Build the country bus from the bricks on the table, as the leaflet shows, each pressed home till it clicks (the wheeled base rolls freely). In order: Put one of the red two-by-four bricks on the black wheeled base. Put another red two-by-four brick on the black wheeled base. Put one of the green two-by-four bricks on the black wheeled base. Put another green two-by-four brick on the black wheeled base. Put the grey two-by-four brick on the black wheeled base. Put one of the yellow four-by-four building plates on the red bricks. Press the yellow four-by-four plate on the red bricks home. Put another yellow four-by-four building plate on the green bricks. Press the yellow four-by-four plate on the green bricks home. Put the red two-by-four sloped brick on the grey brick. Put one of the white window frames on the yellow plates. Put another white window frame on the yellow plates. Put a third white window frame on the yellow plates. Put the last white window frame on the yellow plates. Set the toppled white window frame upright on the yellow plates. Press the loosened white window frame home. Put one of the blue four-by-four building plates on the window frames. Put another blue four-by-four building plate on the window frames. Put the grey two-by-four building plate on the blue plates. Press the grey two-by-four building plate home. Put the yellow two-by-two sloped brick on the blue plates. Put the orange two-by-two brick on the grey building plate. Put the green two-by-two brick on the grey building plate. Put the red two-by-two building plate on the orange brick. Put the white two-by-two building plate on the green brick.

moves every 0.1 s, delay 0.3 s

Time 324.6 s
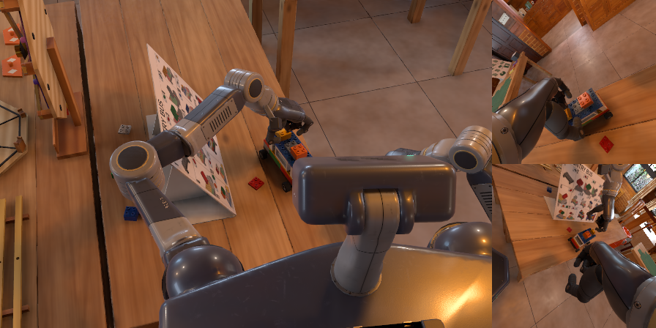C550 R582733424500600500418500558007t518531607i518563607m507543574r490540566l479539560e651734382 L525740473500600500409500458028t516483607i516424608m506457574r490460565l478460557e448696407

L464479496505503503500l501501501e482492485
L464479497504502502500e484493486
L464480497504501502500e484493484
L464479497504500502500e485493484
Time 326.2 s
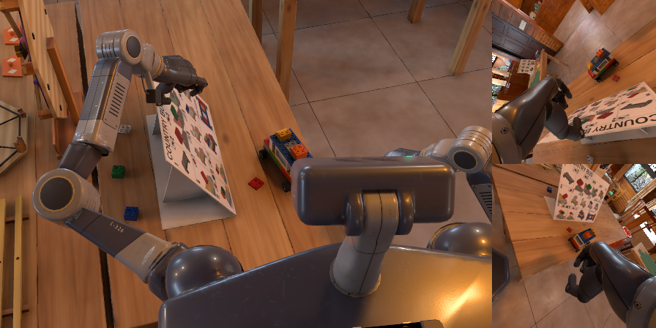C550 R582732424500600500418500558007t518531607i518563607m507543574r490540566l479539560e651734382 L463706471490597520410500455028t516483607i516424608m506456574r490460566l479461559e426685384

L460493502500493500500
L460499502500492501500e501503503
L461505503500491500500
L464514504499491500500
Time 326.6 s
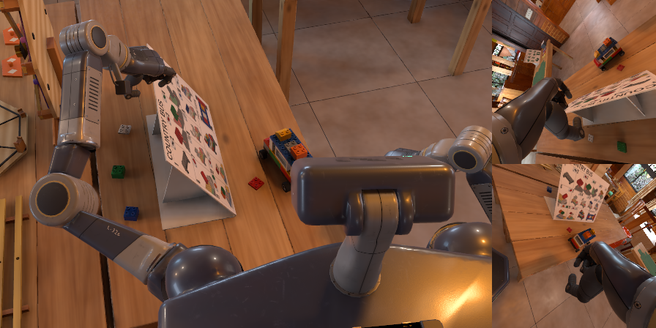C550 R582732424500600500418500558007t518531607i518563607m507543574r490540566l479539560e651734382 L446701472488597520415500447028t516483607i516424608m506456574r490460566l479461559e425685383

L468521504499490500500
L473529504499489500500
L477533504499489499500
L483536503499488499500e495518493
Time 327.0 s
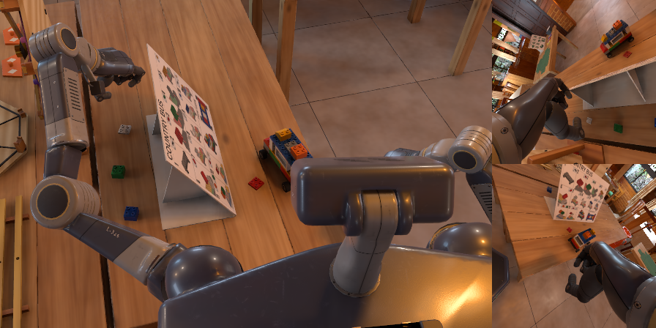C550 R581732424500600500418500558007t518531607i518563607m507543574r490540566l479539560e651734382 L427706474486598516424500435028t516483607i516424608m506456574r490460566l479461559e424688383

L487538503499487499500e494519493
L490538502499487498500e496520494
L491539502499487497500e497519495
L493540502499486497500
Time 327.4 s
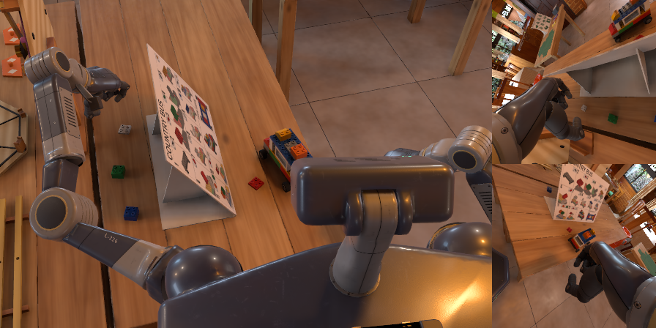C550 R581732424500600500418500558007t518531607i518563607m507543574r490540566l479539560e651734382 L420720475485598512436500423028t516483607i516424608m506456574r490460566l479461559e423694381

L494540501498485497500
L496540501498485496500
L496540501499484496500
L497540500499483496500
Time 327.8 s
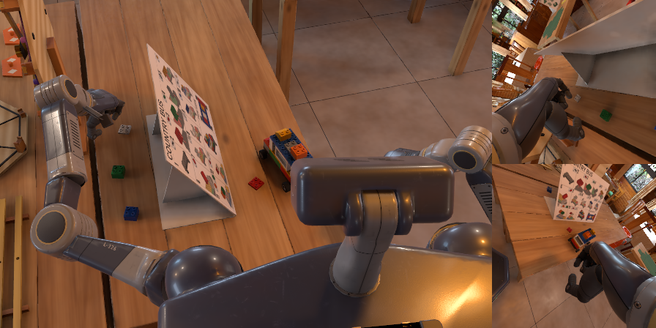C550 R581732424500600500418500558007t518531607i518563607m507543574r490540566l479539560e651734382 L416738476487599507453500412028t516483607i516424608m506456574r490460566l479461559e421703378

L498540500499483496500e502517496
L498539500499485496500e503515498
L498538500500487496500e504516499
L499534499500489496500
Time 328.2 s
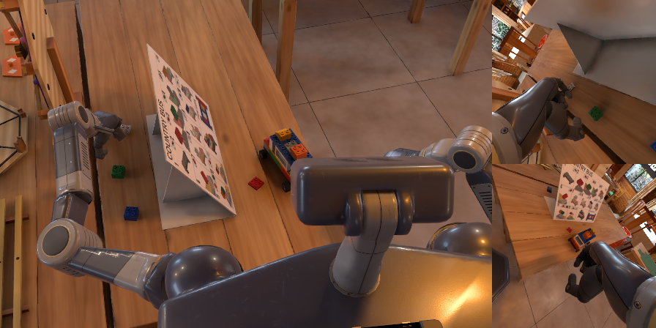C550 R581732424500600500418500558007t518531607i518563607m507543574r490540566l479539560e651734382 L414756477493600502476500403028t516483607i516424608m506456574r490460566l479461559e422712376

L500528499500492497500
L501521499500495499500
L500515499500497500500
L500507499
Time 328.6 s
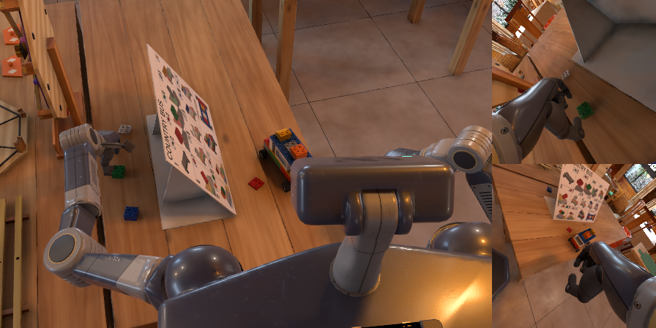C550 R581732424500600500418500558007t518531607i518563607m507543574r490540566l479539560e651734382 L414772477499600500495500400028t516483607i516424608m506456574r490460566l479461559e423719375

hold
L501499499
hold
hold
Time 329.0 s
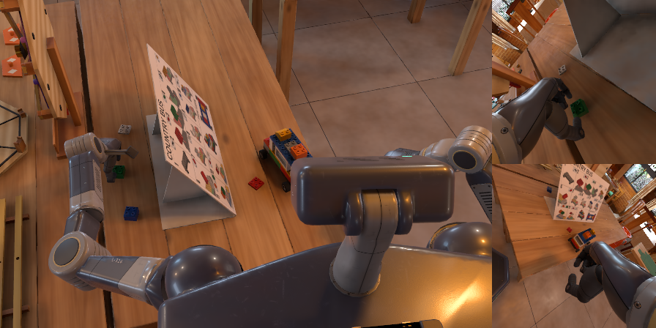C550 R581732424500600500418500558007t518531607i518563607m507543574r490540566l479539560e651734382 L414777477500600500498500400028t516483607i516424608m506456574r490460566l479461559e424723375

hold
L500506500t501491500i501509500
L500511500t502487500i502512500
L500511500i501511500
L500507500t501494499
L501506499t499501498i500504497m500500499
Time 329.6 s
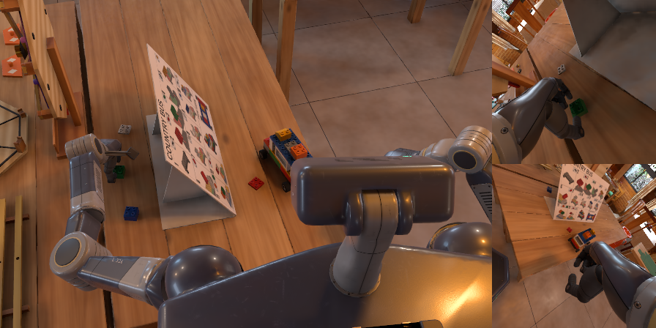C550 R581732424500600500418500558007t518531607i518563607m507543574r490540566l479539560e651734382 L414780477500600500498500400017t517476607i517431608m506456574r490460566l479461559e425724375

Lt500496497i502509495m500500497r500500498l500500498
Lt501490496i503513493r500500497l501500497
L500503498500501500500i502512496m500500497r500500497
Lm500500497r500500497l501499497
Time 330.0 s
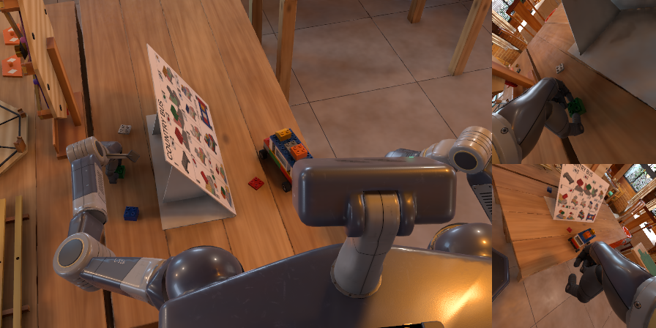C550 R582732424500600500418500558007t518531607i518563607m507543574r490540566l479539560e651734382 L414781478500600500499500400016t517476606i517434607m506456573r490460566l479461559e426725376

L501503498t500490496i502512495m500500497r500500497
L500500498m500500497r500500497l500500498
L500496499m500500497r500500497l500500498
L501488499
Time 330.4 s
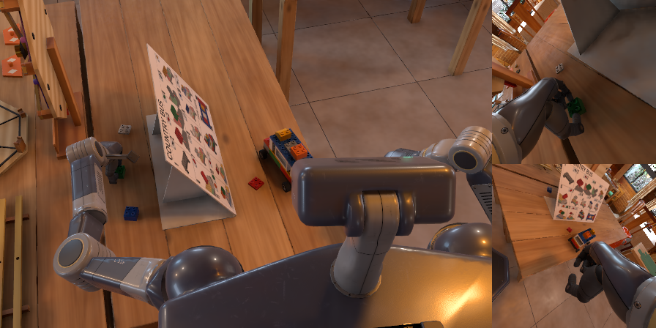C550 R582732424500600500418500558007t518531607i518563607m507543574r490540566l479539560e651734382 L414781478500600501498501400016t517476607i518433607m506456569r490460562l479461555e426725376

L501477499i501513494m500500497r500499498l500499498e495488499
L501464499500502500500e493481500
L502455499500504500500e493478502
L502449499500505500500m500499498r499499499l500499499e494477503
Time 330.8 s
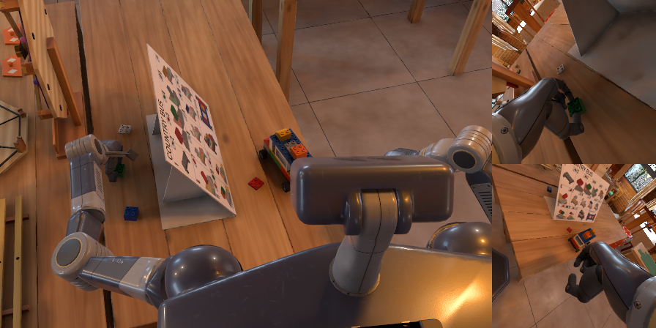C550 R581733424500600500418500558007t518531607i518563607m507543574r490540566l479539560e651734382 L414778478500600500498500400016t517475607i519433607m507456566r491461559l479460553e425724375

L503446499500507500500e496475505
L504445499500508500500e498475508
L505445499500509499500r500498499e500473510
L506446499500509499500e502473512
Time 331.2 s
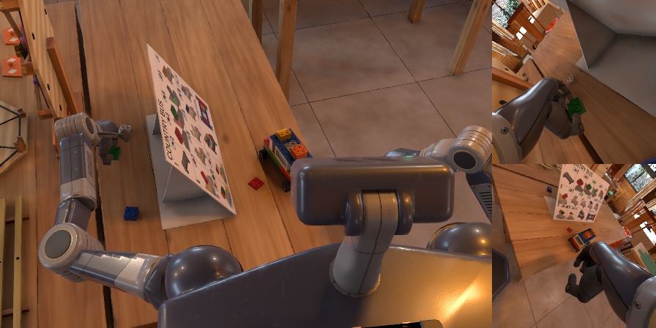C550 R581732424500600500418500558007t518531607i518563607m507543574r490540566l479539560e651734382 L414759477499600500492500400016t517475607i518433607m507456563r490459557l479459552e422715375

L508445500500509500500e504471512
L511446500500509500500e506471515
L513446499499509500500e509469514
L516448499499509500500e511468515
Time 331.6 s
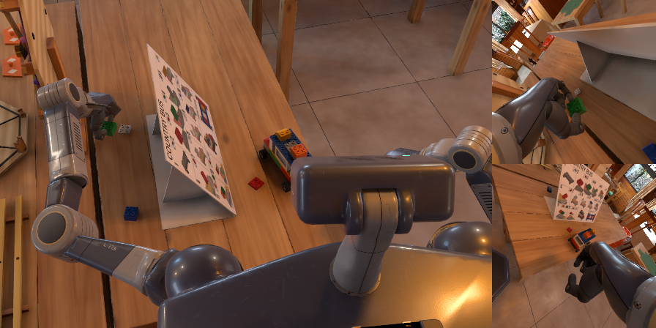C550 R581732424500600500418500558007t518531607i518563607m507543574r490540566l479539560e651734382 L416735477500600501478501402016t517475607i518434607m507455562r490458556l478459551e421704378

L520450499500508500500
L526453500500508500500
L533457500500509500500e517482518
L541466500500509500500e516493518
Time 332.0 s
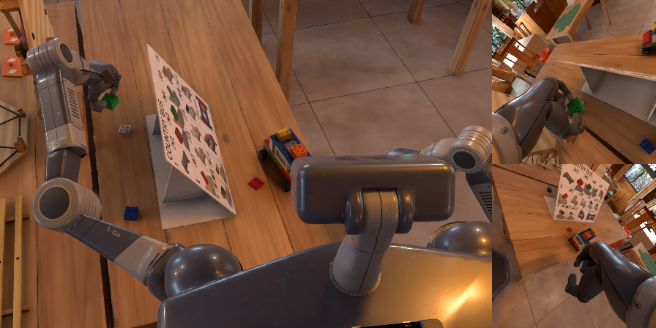C550 R581732424500600500418500558007t518531607i518563607m507543574r490540566l479539560e651734382 L422712478500600500465500406016t517475607i518434607m507455562r490457556l478459551e424690383

L547476500500509500500e514498517
L551488500500509500500e510502512
L553499500500508500500e507505510
L552509500500508500500e506509510
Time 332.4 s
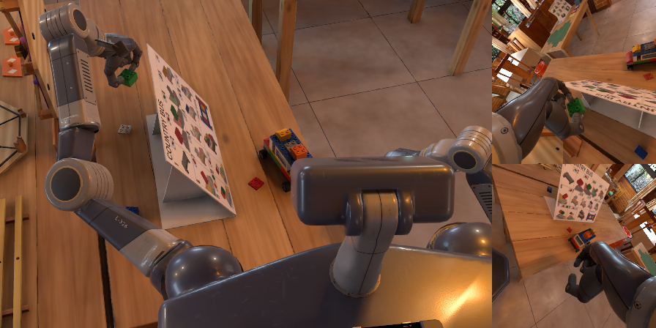C550 R582732424500600500418500558007t518531607i518563607m507543574r490540566l479539560e651734382 L438695478500600500453500412016t517475607i518434607m507455562r490457556l478459551e430683390

L552515500500509500500e507513510
L550519500500509499500e508517511
L549522500500509499500e509518511
L548525500500509500500e510516511
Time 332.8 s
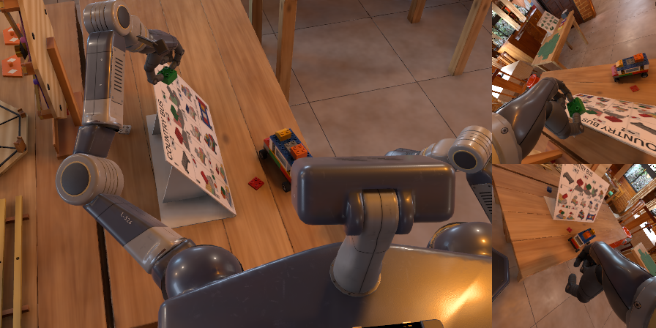C550 R582733424500600500418500558007t518531607i518563607m507543574r490540566l479539560e651734382 L463697478499600500441500419016t517475607i518434607m507455562r490457556l478459551e434687395

L547526500500509500500
L546527500500508499500
L545529500500508499500
L545530500500509500500i502512496
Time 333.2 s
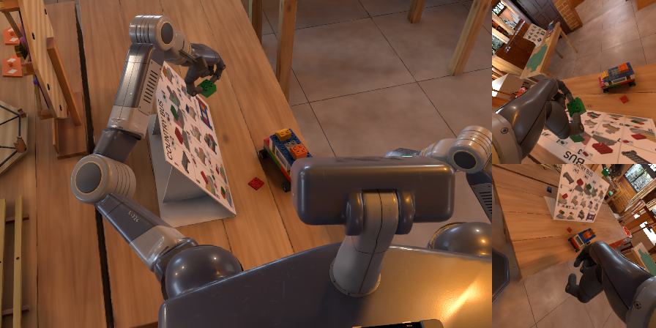C550 R582732424500600500418500558007t518531607i518563607m507543574r490540566l479539560e651734382 L482706479499600500431500427016t517475607i518434607m507455562r490457556l478459551e437692399

L544531499500509500500e517516511
L543531499501509500500e518515511
L542531500501509500500e520515511
L542533500500508500500e522514511
